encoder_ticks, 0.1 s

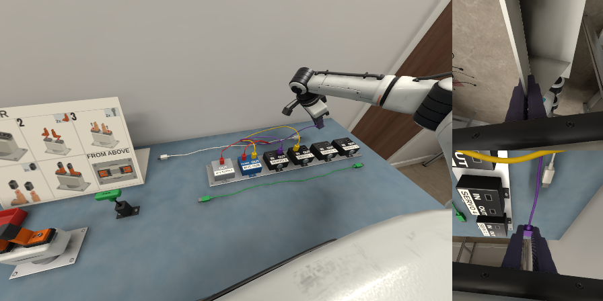R joints 96 58 -106 77 58 -96 -59, 508 -583 949, -4 -64 -76, 98 -15 8, 15. L joints 71 112 -119 69 125 -83 -141, 18 616 809, -21 -49 -85, 96 5 -27, 3. Torso joints 362. Base. Head -20 46. Camera 146 -27 1332, 65 -24 -72, -34 -94 0
3136,2706,841,2929,2713,959,1377,15,2857,3323,693,2832,3465,1107,442,3,362,0,0,2048,1819,2570

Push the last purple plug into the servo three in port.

3196,2766,858,2982,2759,934,1423,0,2857,3323,694,2832,3464,1106,443,0,362,0,0,2048,1821,2569
